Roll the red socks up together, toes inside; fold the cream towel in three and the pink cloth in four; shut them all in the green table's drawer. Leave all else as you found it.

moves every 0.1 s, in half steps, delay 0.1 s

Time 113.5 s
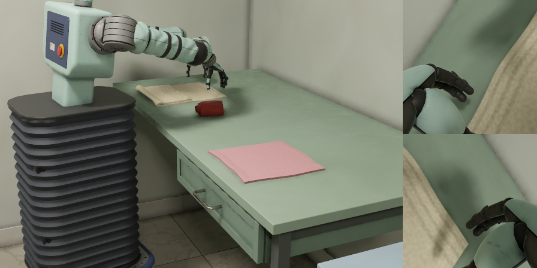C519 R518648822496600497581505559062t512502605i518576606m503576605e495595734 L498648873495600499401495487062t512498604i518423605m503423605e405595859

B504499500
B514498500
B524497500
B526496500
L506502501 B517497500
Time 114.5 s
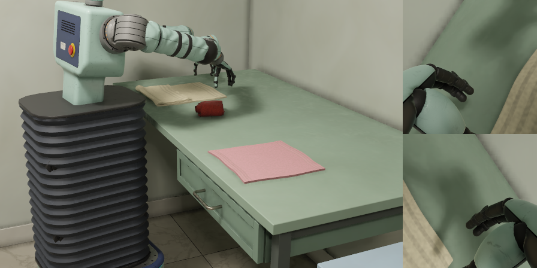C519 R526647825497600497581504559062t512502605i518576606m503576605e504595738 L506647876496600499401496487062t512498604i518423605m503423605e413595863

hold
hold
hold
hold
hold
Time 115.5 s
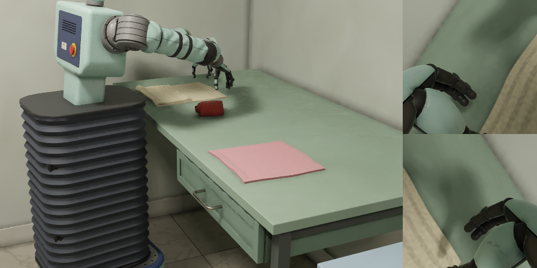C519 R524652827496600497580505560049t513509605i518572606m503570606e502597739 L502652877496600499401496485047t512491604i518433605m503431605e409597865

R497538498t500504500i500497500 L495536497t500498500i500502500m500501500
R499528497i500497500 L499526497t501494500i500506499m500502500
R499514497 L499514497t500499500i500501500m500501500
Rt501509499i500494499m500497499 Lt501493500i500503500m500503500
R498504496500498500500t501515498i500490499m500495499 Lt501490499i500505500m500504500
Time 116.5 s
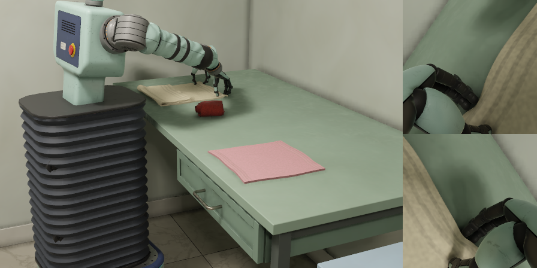C519 R524658827497600497579504561033t513518604i518563605m503564605e500600740 L501658877496600499401496485029t513481604i518441605m503439605e409600863

R488504488t500504500m500495500 L486504496t501486497i500509498m500506499
R488504488t500504500i500494500m500494500 L488504497t501487497i500508498
R492504490i500493500 L492502498t501490498i500506499m500505499
R494504491t500502501i500493500m500495500 L493502496t501493499i500505500m500504500
R494504494i500493500m500494500 L493500496
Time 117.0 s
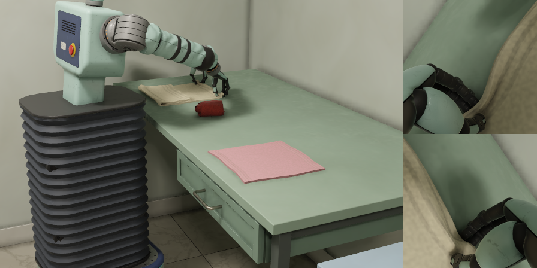C519 R522658825497600498579504561018t513526604i518557606m503556606e501601738 L499659877496600500401496485008t514468601i518449603m503445604e407600864

R493504493t500501501i500492500m500494500 L493500496t500495499i499506499m500504500
R493504493t500503500i500492499m500494499 L492502498t500494498i499507498m500504499
R494506491t500503500i500491499m500494499 L492502498t500494498m500504499
R494506491t500503500i500491499m500495500 L492502498t500493498i500507498m500504499
Ri500492499m500495500
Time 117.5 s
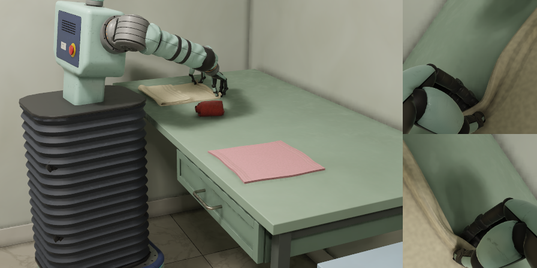C519 R521658824497600498579504561004t513531604i518548607m503547605e502601737 L497658876496600500401496485004t514466601i517451604m503449604e404600865

Rt500503501i500496499m500494500
Rt500499500m500493499 L497502498t500493498i500508498m501504500
Rm500492499
Rt500505499i499493498m501496498 Lt500492497i499509497m500504499
R494498494t501512497i499489497m501496497 L495496497t500491497i499509497m500504498
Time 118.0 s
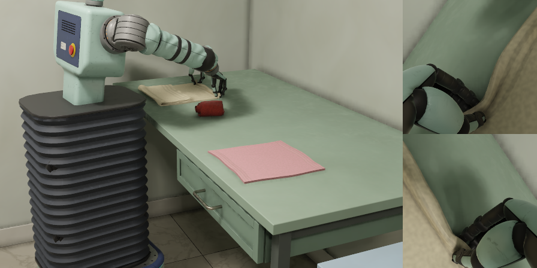C519 R521658824497600498579504561003t513529605i518547607m503543607e502601737 L497658876496600500401496485003t515466602i518451605m504450605e404599865

R481472488501500498500t502519494i498485495m501494496 L481470493501500498500
R470444484503500495500t502519493i498485494e520482482 L468442487502500497500
R463428480501500494500t502520493i499486494m501491496e521474485 L462426481503500495500m500504499
R465430481500500496500i500486494e516476489 L465430481503500495500i500509497
R480458487501500498500 L480458487t500490497
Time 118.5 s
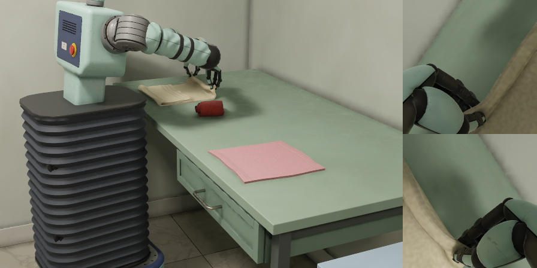C519 R513645821501600499579500561001t513531605i518545606m504545607e507597732 L490645873500600502401500485003t514466602i517452605m503451605e394592870

Li500510496m500504498
Rm499491495 L501496498m500505498
Lt500489496
hold
R498494496m501491495
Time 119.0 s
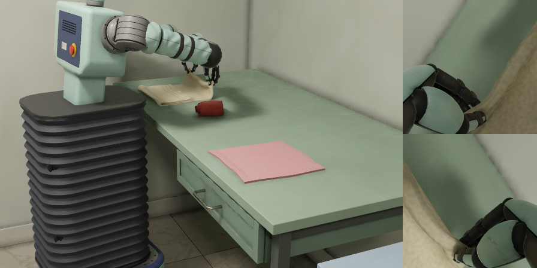C519 R513644821500600499579500561001t511531605i515546606m503545607e507596732 L490644873500600502401500485002t515466603i518452605m503451605e393592870

R499494494 L497494498
hold
hold
R499496497
R490490494501500498500 L490490494501500498500
R472478485502500492500 L472476485501500494500
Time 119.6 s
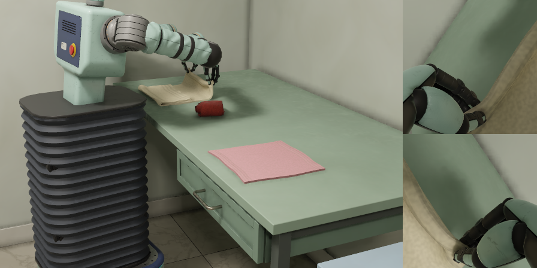C519 R512643820500600499579500561001t511531605i515546606m503545607e507596732 L489643873500600502401500485002t515466603i518452605m503451605e392591871

R452466475505500489500 L451464477505500489500
R433456468506500487500 L432456470507500485500
R420460462506500483500 L420462465508500484500
R412480460507502481500e490512508 L414480461507500481500
R410502459508502479500 L412502460508500479500i499511496
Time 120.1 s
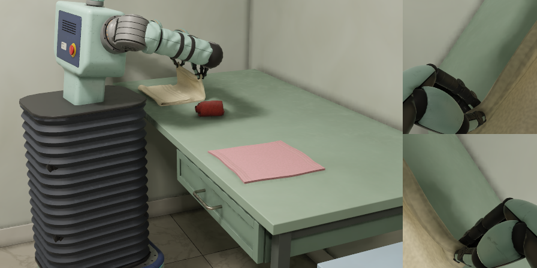C519 R496634813514599505578486561001t511532605i515546606m503545607e507597731 L473635866513599507402514485002t515466603i518452605m503451605e369583871

R414524461508500479500 L414522461508500479500
R423534464507500481500 L423532464507502481500
R440534472505500484500 L439534469506502487500
R453532478505500489500e470538507 L452534475505500491500
R462532481502500492500 L462532481504500493500m501506498
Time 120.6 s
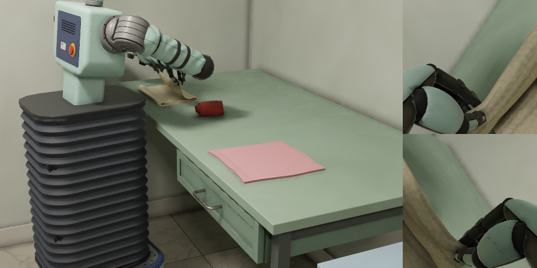C519 R477642805530595512575469559001t511532605i515546606m503545607e499611733 L454642858529595514406531487002t515466603i519452605m503451605e349585865

R468532483501500494500 L467532485502500492500
R470534484501500494500 L467534485502500492500
R472530485503500495500e473536495 L472530485503500495500
R479522489503500495500e475534491 L479522489502500497500
R486514492 L486514492
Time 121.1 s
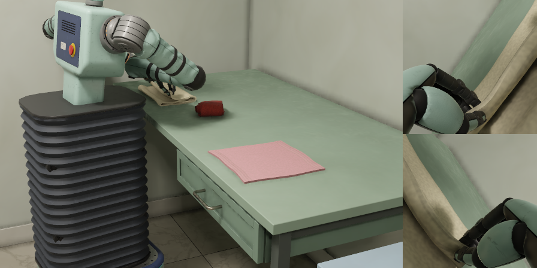C519 R468651801536592514572463558001t511532605i515546606m503545607e491620732 L445651854535592516408537488002t515466603i519452605m504451606e340594858

L494504494501500498500
hold
hold
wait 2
R499498497 L501498498
R501500498
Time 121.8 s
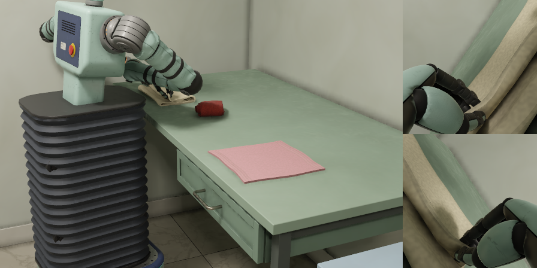C519 R467652801536592515572462558001t511532605i515546606m503545607e491621732 L444652854536592516408538488002t515466603i519452605m504451606e339596857

L501498498
hold
hold
R501496498
R501494498t502509497i502492498m500499498e494508494 L501494498t499497499i499503499m500499499
R501494498t501488501i502513501m500516500e491514492 Lt498516502i499486501m500485500
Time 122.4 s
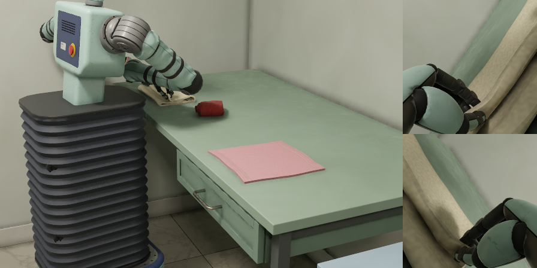C519 R468652801536592515572462558001t511532605i515546606m503546607e490622731 L445652854536592516408538488002t515466603i519452605m504451606e339596857

R501494498t501473500i502529500m500525499e494510494 L501492498t498530502i499475500m500478500
R501492498t501470499i501527499m500527498e497504498 L501492498t498531501i500474500m500476500
R499492497t500479499i501520498 L501492498t499520499
R498492496t500491499i500510497 L498492499
R496492495i500505498 L495492497t500503500
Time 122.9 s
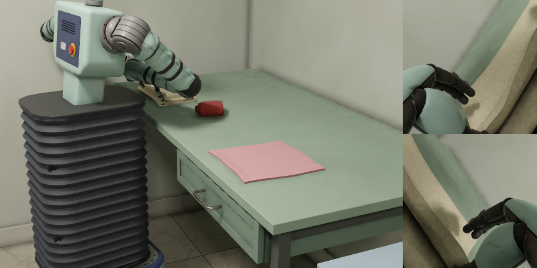C519 R468651801536592515572462558058t513503605i518573607m503575605e489623730 L445651854536592516408538488060t513496605i518424606m504425606e340595858

R490490494499500502500 L488490493500500504500t500501500
R480488490498500508500 L481486488498500508500
R472480485493500515500 L472476485493500515500
R471468482490500520500e465532492 L470466484490500520500
R493456481491500523500e477522491 L486456489490500524500
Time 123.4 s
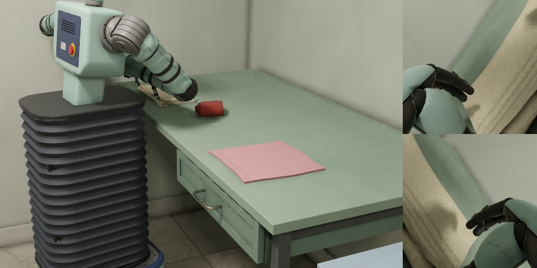C519 R463648799529595511575471559061t513502605i518576605m503576605e483629728 L440647852528595513406530487062t512498604i518423606m504423606e340581861

R523448481491498523500 L508448498490498524500
R556454474492494516500e541484471 L527454502491496518500
R578464461494490510500e582456454 L535462505494496513500
R586468456495490509500e592446439 L539466505495496509500
R587468455496490510500 L540466504495494509500
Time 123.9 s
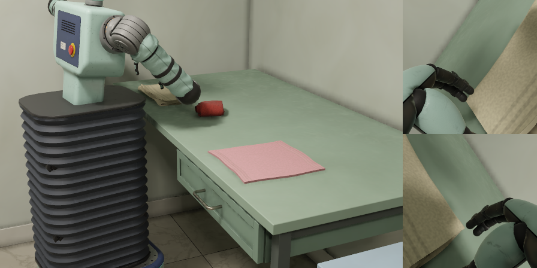C519 R475637791512599505575488565062t513502605i518577605m503577605e497623717 L444637852511599506402512482063t512498604i518423606m504423606e351570866

R587466455496490510500 L538466502495494509500
R588466456495490509500 L538466502496496507500
R588468456496490507500 L539468505496496507500
R585468458496490507500 L539468505496496507500
R569474465496492507500 L532474501496496507500
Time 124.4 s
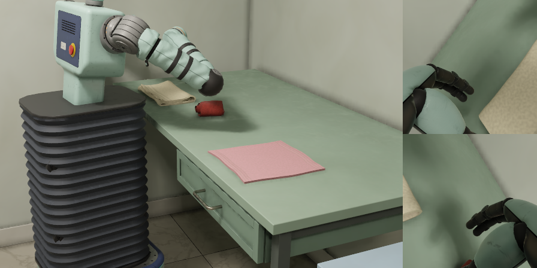C519 R499628779503600502568497573062t513502605i518577605m503577605e510611696 L455629854503600502403504477063t512498604i518423606m504423606e362576870

R549482474497496505500 L522480499
R523488486499498502500 L509488501501498503500
hold
hold
R499498497
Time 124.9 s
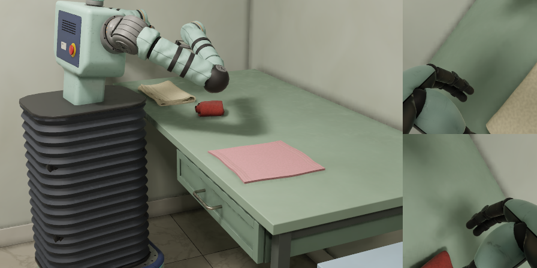C519 R508625775500600500566500575062t513502605i518577605m503577605e511608690 L459625854500600500403500475063t512498604i518423606m504423606e366577871

R499498497
hold
B499496498
B498488496
B496479493
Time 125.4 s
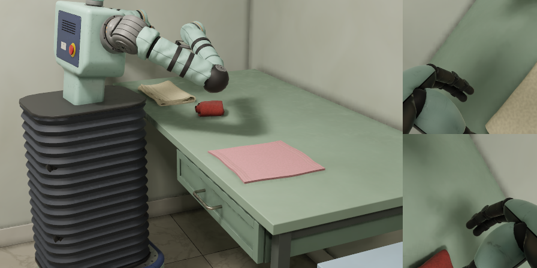C519 R508625773500600499566500575062t513502605i518577605m503577605e512608687 L460626853500600500403500476063t512498604i518423606m504423606e367577869

B494471489
B492464486
B490457484
B488450482
B487445480
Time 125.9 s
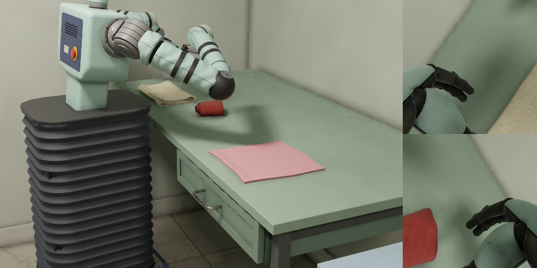C519 R517625746500600500571500571062t513502605i518577605m503577605e515608660 L473626828500600500402500481063t512498604i518423606m504423606e381577850

B486441478
L500496496 B486438476
B485435475
B484433475
B484432475
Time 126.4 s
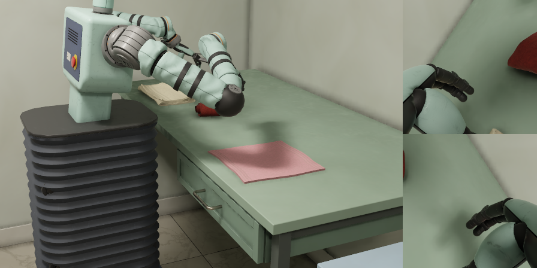C519 R528625700500600500577500564062t513502605i518577605m503577605e518608616 L492626786500600500400500490063t512498604i518423606m504423606e402577817

B485433475
B485435476
B485438477
B486442478
B488447480
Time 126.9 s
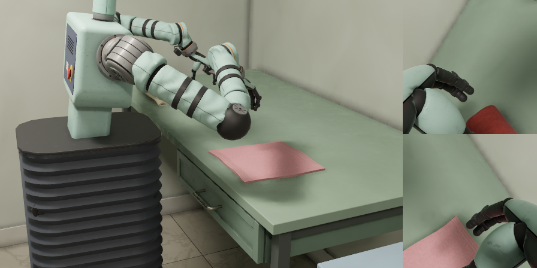C519 R534625654500600500582500557062t513502605i518577605m503577605e517608571 L506625742500600501400500499063t512498604i518423606m504423606e419577782

L497498501 B489453482
B491459485
B493466487
B494474490
B496482493
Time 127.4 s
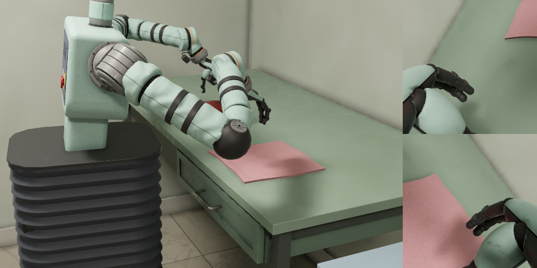C519 R536625625500600500585500552062t513502605i518577605m503577605e514608544 L513625715500600501400500505063t512498604i518423606m504423606e429577760

B498491497
hold
hold
hold
hold
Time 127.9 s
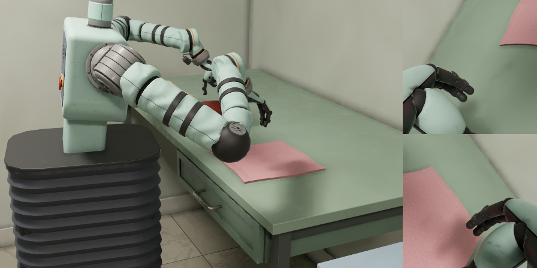C519 R536625624500600500586500552062t513502605i518577605m503577605e514608541 L513626714500600500400500505063t512498604i518423606m504423606e430577758

hold
R517506498 L519504482500498500500
R540516504500498500500 L541514467500496500500
R560524507500498502500 L563524456500494502500
R570528507500498502500 L575528447500494502500
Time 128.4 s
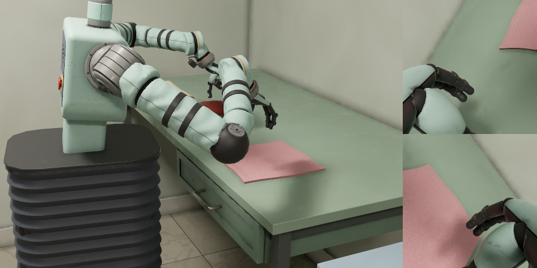C519 R544629624499600499585501553062t513502605i518577605m503577605e513609543 L522629707499600500400499503063t512498604i518423606m504423606e441586755

R577530507500498500500 L581530442502494500500
R575530506500498500500 L579530441502494500500
R574530508500498500500 L577528441500492500500
R574530508500496498500 L577528441500492500500
R574530508500496498500 L578530443500494500500
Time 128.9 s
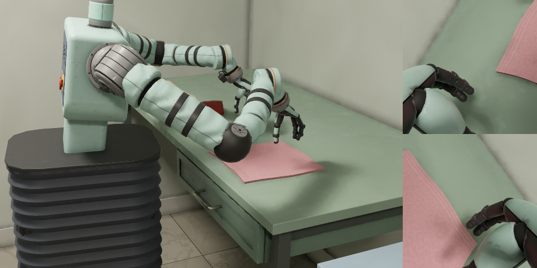C519 R565638627497600498584503555062t513502605i518577605m503577605e515610549 L544638692496600500400496496063t512498604i518423606m504423606e465599740

R574530508500498500500 L580530444500494498500
R576528509 L578530443500492498500
R572528510500498498500 L576528445500492500500
R558522508 L561522455
R540514504500498498500 L541514467500496498500
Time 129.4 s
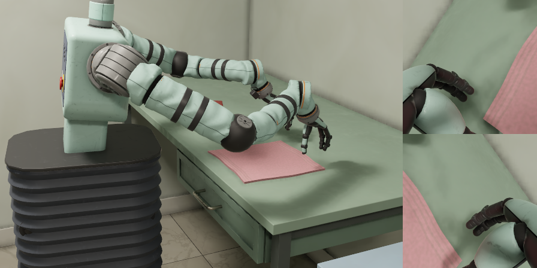C519 R585647629496600498582505556062t513502605i518577605m503577605e519608561 L565647677494600500401494491063t512498604i518423606m504423606e483603719

R520504503 L518506484
hold
L498496501
hold
hold
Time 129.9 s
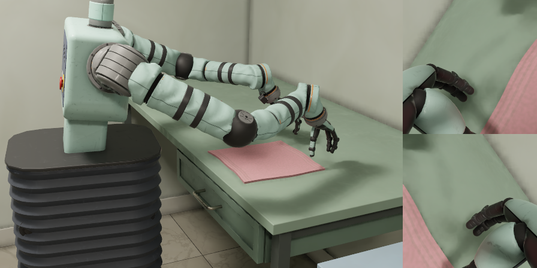C519 R587648630496600498582504557062t513502605i518577605m503577605e519607563 L567648675495600500401495490063t512498604i518423606m504423606e485603715

hold
L498498501
R496496501 L498498501
hold
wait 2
R493516496t500505500i500494500m500494500 L496516501t500494500i500504500m500505500
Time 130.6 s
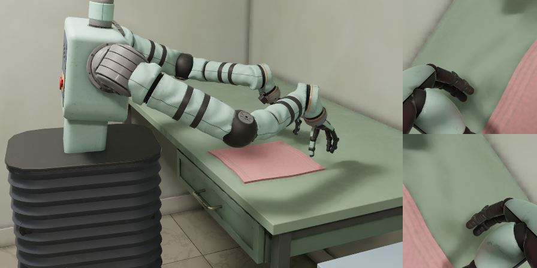C519 R587648630496600498582504557062t513502605i518577605m503577605e519607563 L568648675495600500401495490063t512498604i518423606m504423606e485603716

R487536493t500511500i500489500m500489500 L496536501t500489500i500510500m500511500
R487540493500502500500t500504500i500497500m500499500 L496540499t500494500i500510500
R487536493i500499500m500499500 L494536499t500495500i500503500m500505500
R491526496t500503500i500497500m500496500 L496526499t500499500
R496514499m500495500 L498514501t500494500i500503500m500502500
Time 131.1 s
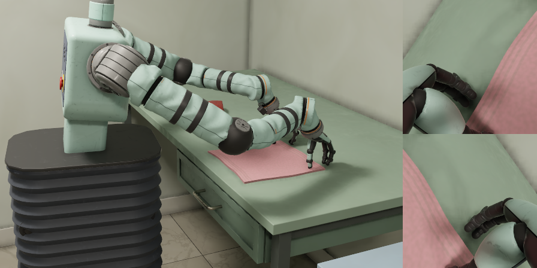C519 R585658628496600498583504556048t513508605i518569605m503570605e516612562 L567658675495600500401495490044t513490604i518432606m504434605e483607714

R498506501m500496500 L496508501500502500500t501489499i500507499m500504499
Rm500499500 Lt501483497i499511498m500506498
Rt501510499i500493499m500497499 Lt500501500i500502500m500499500
Rt502516498i500489499m500495499 Lt500507501
Rt502517497i500488498m500495499 Lt500510502i500495501
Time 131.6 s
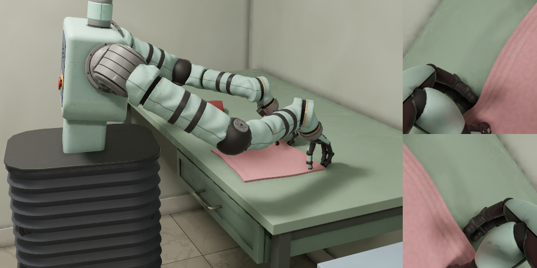C519 R585658628497600498583504556039t512513604i517565605m503565605e516612563 L567658675496600500401496490030t513480603i518439605m504437605e483607714

R499504498t500500501i500500501m500499501 Lt500501501i500501501m500503501
R497504497t500500501i500498501m500497501 L492506500t500496500i500503500m500504500
R495504495t500500501m500497501 L484506500t500495500i500504500m500505500
R491504494i500496500m500496500 L484506500t500495500i500505500m500505500
R491506494t500502501i500495500m500495500 L488506499t500497500i500505500m500505500
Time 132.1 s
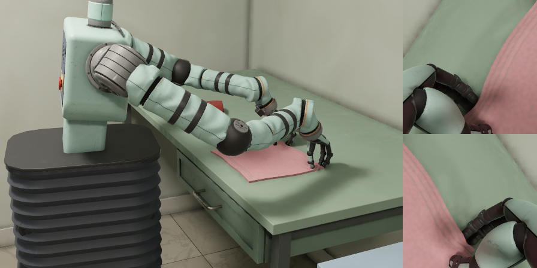C519 R584658628497600498583504556022t513524604i517558605m503559605e516612561 L565658675496600500401496490026t513479604i518440605m504441605e482608715

R493506494i500495500m500495500 L490506499t500497500i500505500m500505500
R493504494t500501501i500495500m500495500 L490506499i500506500m500505500
R491506494t499502501i500494500m500495500 L490506499t500498501m500505500
R491506494t499502501i500494500m500495500 L490506499i500506500m500505500
R493506494t500502501i500493500m500495500 L490506499t500498501i500506500m500505500
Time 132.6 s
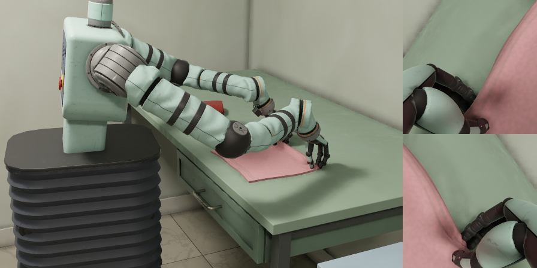C519 R583658627497600498583504556009t513530604i517552606m503552605e515613560 L563658675496600500401496490014t513472604i518445606m504448605e481609716

R493506494t500503500i500492499m500495500 L490506499t500498501i500507500m500505500
R492506492t500504500i500491499m500494500 Lt500498501i500507500m500505500
R492506492t499504500i500491498m500494499 Lt500497500i500507499m500505499
R493506494t499499500i500496499m500493499 Lt500496500i500508499m500506499
R495508495m500492499 Lt500496500i500508499m500506500
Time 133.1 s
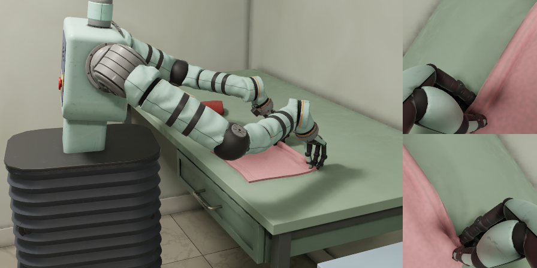C519 R581658626497600498583504556004t514532605i518548607m503548606e515614558 L563658675496600500401496490004t513468604i518451606m504453606e481609717

Lt500501500i500506499
Rm501492499 L496508501t500495498i499507497m500503498
Rt499508498i499491497m501496498 Lt500487496i498512496m500506497
Rt500514495i499487495m501495496 Lt501480493i498514495m500507496
Rt500519493i499484494m501494495 Lt502479492i499514494
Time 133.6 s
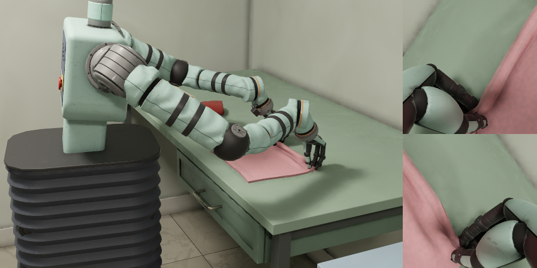C519 R581658626497600498583504556002t514530605i518547606m503543606e515614558 L562658675496600500401496490001t513469605i517455606m503456606e481609716

R495502497 L494502500
R485480492500500498500 L484482496500500498500
R474456489501500496500 L475458492501500494500t500481493i494513495m501507497
R468442486501500494500 L468440490501500494500i493512495
R470442488501500494500i496488495 L468442490501500494500e497482520
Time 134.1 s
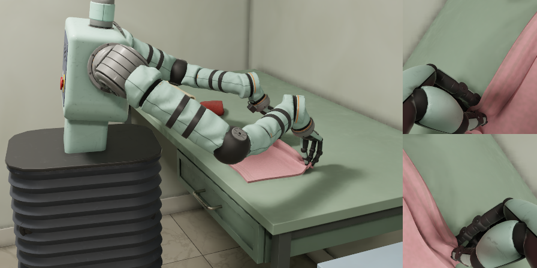C519 R577651624499600499583501556000t515531605i521545606m504543605e514614552 L558651673498600501400499490000t513467605i519455606m503457606e479608720

R481466493 L481466495t502481493i497515494
R493488496
R500498498
Lm501507496
Lt502481492
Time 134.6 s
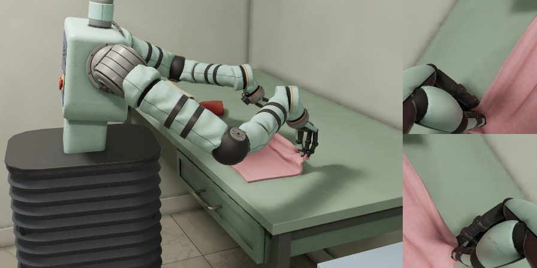C519 R575647623500600499583500556000t515531604i520545606m504543605e514613550 L556647673500600501400500491000t513467605i519455606m503457606e479606722

hold
R491490496500500498500 L490492499500500498500
R474478489502500492500 L473480493503500495500
R453466480503500486500 L451468483505500489500
R431460472506500483500 L430460474506500483500
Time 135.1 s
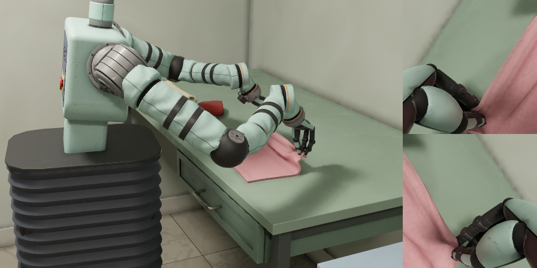C519 R570643622506600501583495556000t515531604i520545606m504543605e511614544 L551643671505600503401505491000t513467605i519455606m503457606e476607724

R418466467507500479500 L417466471509500480500
R412490465508500475500 L411490469510498476500
R414512466508500475500 L413514470510498476500e466546498
R425528471508500477500 L422530472510500478500e465546493
R440536477507500481500 L437536478507500481500e465542491
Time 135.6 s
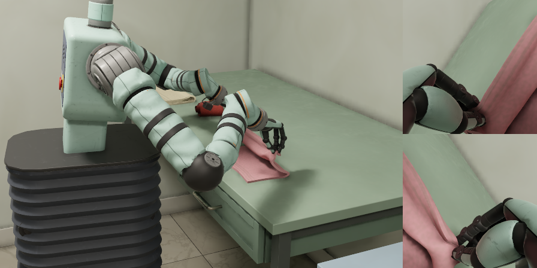C519 R548642614527596509579472555000t515532604i520546606m504543605e494623528 L529642663527596511404528491000t513467605i519455606m503457606e468617725

R453536482503500486500 L452536484503500488500
R464536487502500492500 L464536489504500493500
R470536488502500492500 L469536490504500493500
R472534489502500492500 L473534491502500492500
R478526490501500494500 L477526492
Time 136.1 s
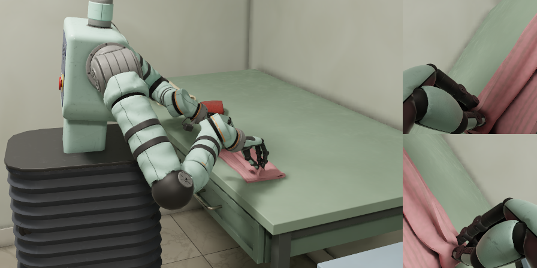C519 R538653610536592513576463554000t515532604i520546606m504543605e479629523 L519652659536592514407537492000t513467605i519455606m503457606e460625723

R485518492 L484518496500500498500
R493508496499500498500 L492508498
hold
L500498502
hold
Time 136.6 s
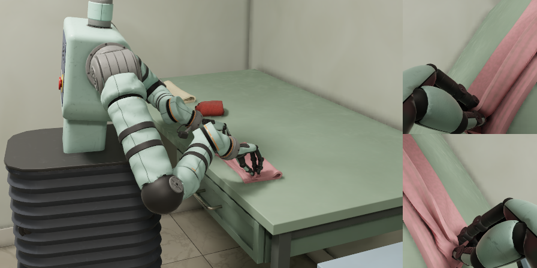C519 R537655609537592513575462554000t515532604i520546606m504543606e476629522 L518655659536592514408538492000t513467605i519455606m503457606e459626722

Rt500514494i497488495m500495497 Lt502483494i498514495m501506497
R500496498t499503498i498499498m499505499 L500496502t501497498i499500499m500494500
Rt498487500i498514500m499516500 L501494502t500517500i499481501m500479500e509492504
R502494500t498479501i499519500m499523500 L501494502t500527500i500473500m500475500
R502492500t499478500i498521498m500519500 L500494502t500527499i499475498m501482499
R500492500t499486500i499512499 L500492500t500515499i499487497m501488499
